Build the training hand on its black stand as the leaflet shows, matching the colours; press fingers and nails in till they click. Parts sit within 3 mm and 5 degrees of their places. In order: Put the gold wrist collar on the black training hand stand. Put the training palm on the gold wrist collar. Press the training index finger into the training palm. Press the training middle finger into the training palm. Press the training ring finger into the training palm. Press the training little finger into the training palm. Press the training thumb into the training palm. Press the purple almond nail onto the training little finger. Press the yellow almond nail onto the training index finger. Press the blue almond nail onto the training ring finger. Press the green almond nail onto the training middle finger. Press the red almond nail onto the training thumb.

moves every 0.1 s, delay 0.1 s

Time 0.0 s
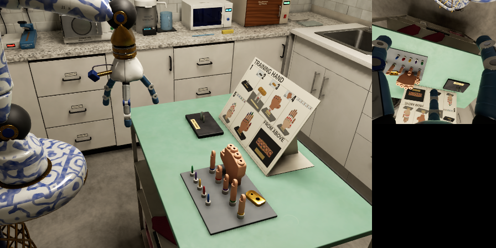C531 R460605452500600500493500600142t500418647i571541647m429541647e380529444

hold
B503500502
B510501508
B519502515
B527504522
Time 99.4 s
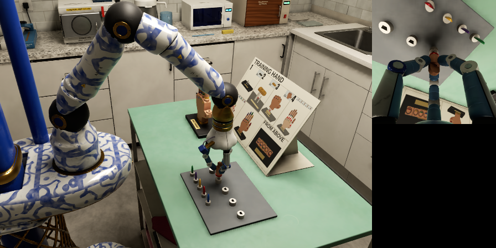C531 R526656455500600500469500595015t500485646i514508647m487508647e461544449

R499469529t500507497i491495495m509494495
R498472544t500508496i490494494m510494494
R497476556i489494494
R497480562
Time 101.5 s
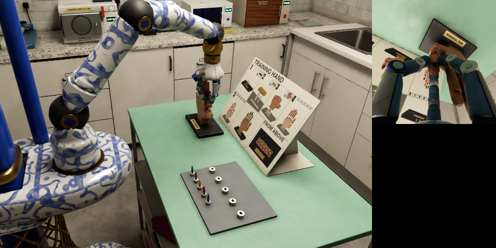C531 R523637531500600500471500596014t500485646i513508646m487507646e465549480

R499505504499502500500
R499505503
R500504501
R500503501
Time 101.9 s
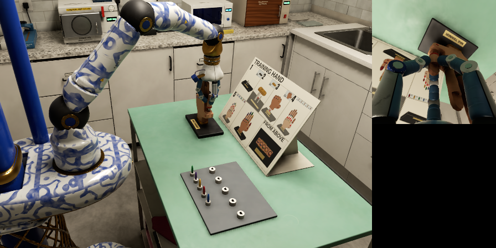C531 R523639532500600499473501596014t500485646i513508646m487507646e466550481

R501504501
R500504501
R500504500
hold
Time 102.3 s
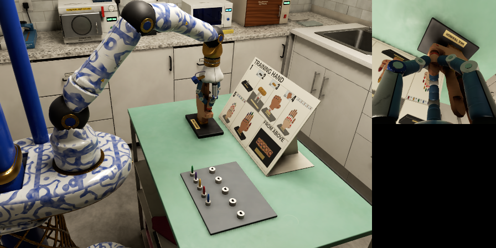C531 R523641532500600499473501596014t500485646i513508646m487507646e466551482

hold
hold
R500501500t500514493i483491490m516490490
R500503500t500520488i476486483m523485483
R500504500t500520488i475486483m524485483
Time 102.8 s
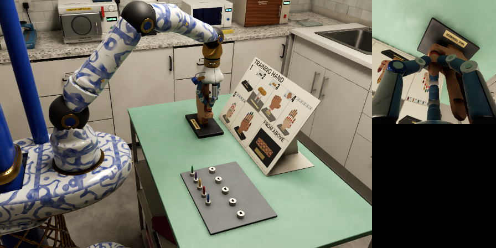C531 R524642532500600499473501596014t500485646i513508646m487507646e466551482

R500503499
R500504499
R500505498i476485483
R500506498
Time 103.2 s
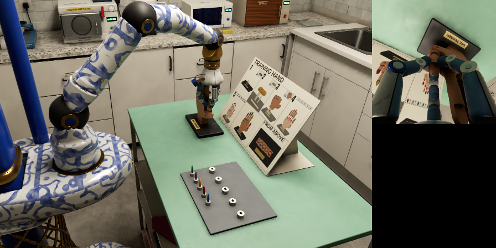C531 R524643532500600499473501596013t500486645i512508646m487507646e467551482

R500507499
R500510499
R500513500
R500513500m525486483
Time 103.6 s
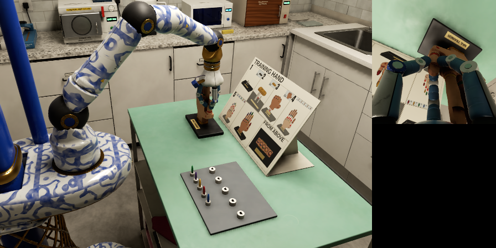C531 R524644531500600500473500596013t500485645i512507645m487506645e467551482

R500511501
R500505501
R499500502
R499497502
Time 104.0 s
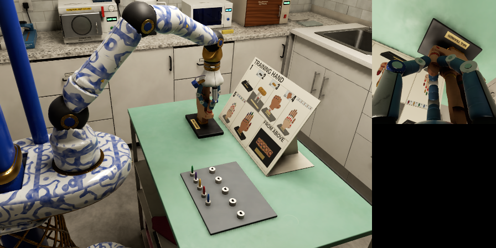C531 R524644532500600500473500596013t500485645i512507645m488506645e467551482

R499495502
R499495501
R500497500
hold
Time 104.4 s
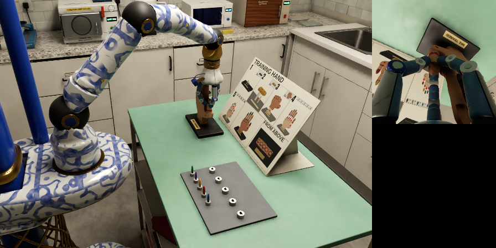C531 R523643533500600499473501596012t500486645i512508646m488507646e467551482

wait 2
R500496499
R500494499
R500493499
R500494499
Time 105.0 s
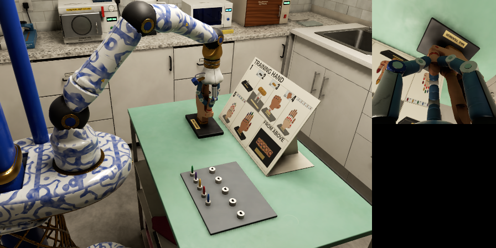C531 R523642532500600499473501596012t500486645i512508646m488507646e466551482

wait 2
Rt500519490i476485482m524484482
hold
R500499499
R500502499
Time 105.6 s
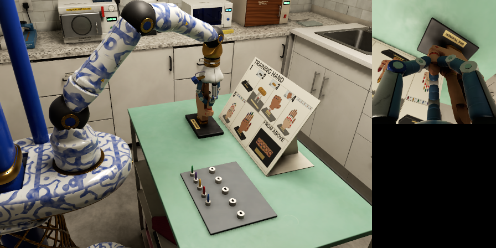C531 R523641532499600499473501596012t500486646i512508646m488507646e466551482

R500506499
R500505500
hold
hold
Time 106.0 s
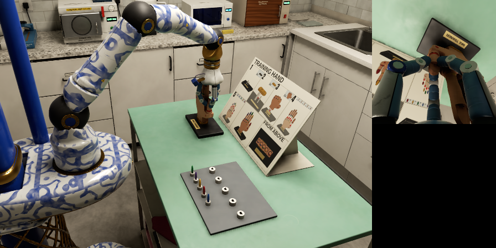C531 R523643532500600499473501596012t500485646i512507645m488507646e467551482

R500500499t500515492i482489488m519488487
R500501499t500505498i493496497m507496497
R500501500t500499500i501500500m499500500
Rt500499500i501501500m499501500
Rt500499499i501501499m499501499
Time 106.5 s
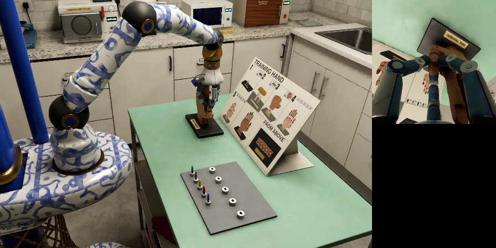C531 R524643532500600499473501596017t500483646i514508646m486508646e467551482

R500499500t500498499i501501499m499501499
R500491500i502502500m498501500
R500480500t500498500
R499471499i502501501m498502501
R499467498500501500500t500499501i502501501
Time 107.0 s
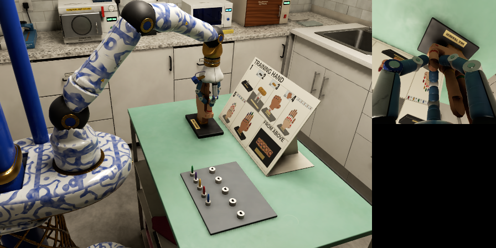C531 R524638532500600499473501596021t500481646i516510646m484509646e465549481

R499471493500503500500t500499501m498501501
R498478485500507500500
R495489471500513500500t500499500i501500500m499501500
R492497460500520500500
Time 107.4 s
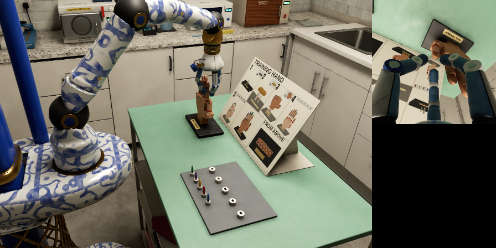C531 R523628529500600499478501597024t500480647i517511646m482510647e462546479

R491504457500526500500
R492509459500531501500
R493510463500534501500
R494510467499535500500
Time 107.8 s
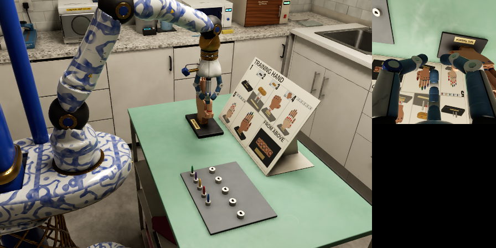C531 R519629512500600500513500599026t500479646i518510646m482511647e454540472

R495509472499535500500
R495508474500535501500
R495507475500535501500
R495507476500535500500
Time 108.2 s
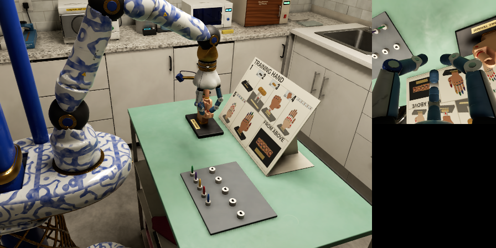C531 R517633500500600500561500579026t500479646i518510646m482511647e449537469

R496508477500535500500
R496508476500535500500
R495508476499534500500
R495508475499535500500
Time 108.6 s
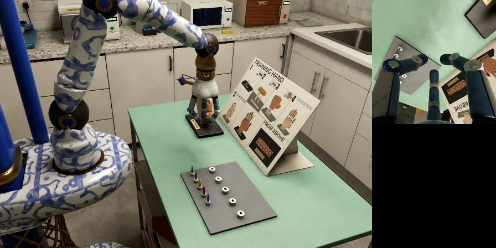C531 R515636488500600501594500533026t500479646i518510646m482511647e445535467

R495508474500535500500
R495509471500536500500
R494511468500536500500
R493514464500535500500
